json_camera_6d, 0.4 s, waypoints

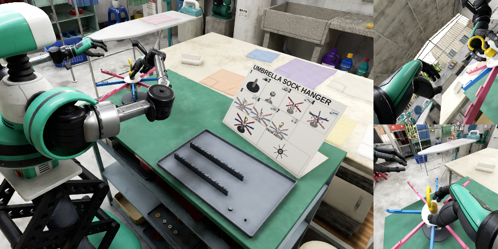R -267 -254 1277, -67 58 46, 3 -60 80, 45, tips 15 17 124, 24 77 126, 6 77 125, -10 40 66, -21 39 60. L -429 -374 1326, 67 9 74, -58 68 44, 18, tips 15 -30 125, 24 -63 125, 6 -63 125, -10 -40 66, -21 -39 60. Base. Camera 1578, 0 -80 -61
{"right": {"position": [-0.267, -0.254, 1.277], "rotation": [-0.743, -0.547, -0.385, 0.027, -0.599, 0.800], "gripper": 0.045, "thumb": [0.015, 0.017, 0.124], "index": [0.024, 0.077, 0.126], "middle": [0.006, 0.077, 0.125], "ring": [-0.010, 0.040, 0.066], "little": [-0.021, 0.039, 0.060]}, "left": {"position": [-0.429, -0.374, 1.326], "rotation": [0.467, 0.723, -0.510, -0.582, 0.685, 0.438], "gripper": 0.018, "thumb": [0.015, -0.030, 0.125], "index": [0.024, -0.063, 0.125], "middle": [0.006, -0.063, 0.125], "ring": [-0.010, -0.040, 0.066], "little": [-0.021, -0.039, 0.060]}, "base": [0.000, 0.000, 0.000]}

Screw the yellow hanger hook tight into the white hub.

{"right": {"position": [-0.269, -0.256, 1.278], "rotation": [-0.714, -0.408, -0.569, -0.272, -0.587, 0.762], "gripper": 0.045, "thumb": [0.015, 0.017, 0.124], "index": [0.024, 0.077, 0.126], "middle": [0.006, 0.077, 0.125], "ring": [-0.010, 0.040, 0.066], "little": [-0.021, 0.039, 0.060]}, "left": {"position": [-0.430, -0.374, 1.326], "rotation": [0.467, 0.722, -0.510, -0.582, 0.685, 0.438], "gripper": 0.018, "thumb": [0.015, -0.030, 0.125], "index": [0.024, -0.063, 0.125], "middle": [0.006, -0.063, 0.125], "ring": [-0.010, -0.040, 0.066], "little": [-0.021, -0.039, 0.059]}, "base": [0.000, 0.000, 0.000]}
